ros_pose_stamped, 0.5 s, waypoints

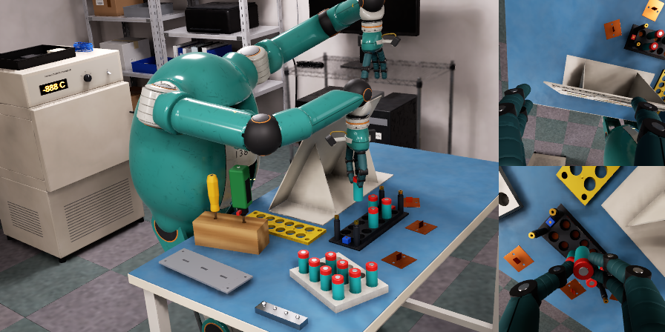R 480 -5 149, -1 0 -100, -62 79 1, 16, tips 0 -17 145, 12 16 146, -12 17 147. L 400 330 333, 0 0 -100, 0 -100 0, 126, tips 0 75 145, 12 -74 147, -12 -74 147. Base. Camera 1053 -1454 793, -50 79 -35, 86 50 -8
right_pose: {position: {x: 0.4797, y: -0.0049, z: 0.1494}, orientation: {x: 0.326, y: -0.945, z: -0.003, w: 0.006}}
right_gripper: {position: 0.0161}
right_thumb: {thumb_x: 0.0000, thumb_y: -0.0169, thumb_z: 0.1451}
right_index: {index_x: 0.0115, index_y: 0.0159, index_z: 0.1463}
right_middle: {middle_x: -0.0115, middle_y: 0.0166, middle_z: 0.1468}
left_pose: {position: {x: 0.4004, y: 0.3303, z: 0.3331}, orientation: {x: 1.000, y: -0.001, z: -0.001, w: 0.001}}
left_gripper: {position: 0.1261}
left_thumb: {thumb_x: 0.0000, thumb_y: 0.0751, thumb_z: 0.1454}
left_index: {index_x: 0.0115, index_y: -0.0741, index_z: 0.1465}
left_middle: {middle_x: -0.0115, middle_y: -0.0741, middle_z: 0.1465}
base: {forward: 0.0000, left: 0.0000, turn_left: 0.000}

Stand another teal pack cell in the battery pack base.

right_pose: {position: {x: 0.4797, y: 0.0021, z: 0.1449}, orientation: {x: 0.328, y: -0.945, z: -0.005, w: 0.003}}
right_gripper: {position: 0.0014}
right_thumb: {thumb_x: 0.0000, thumb_y: -0.0009, thumb_z: 0.1387}
right_index: {index_x: 0.0115, index_y: 0.0046, index_z: 0.1422}
right_middle: {middle_x: -0.0115, middle_y: 0.0026, middle_z: 0.1418}
left_pose: {position: {x: 0.4004, y: 0.3297, z: 0.3332}, orientation: {x: 1.000, y: -0.001, z: -0.001, w: 0.002}}
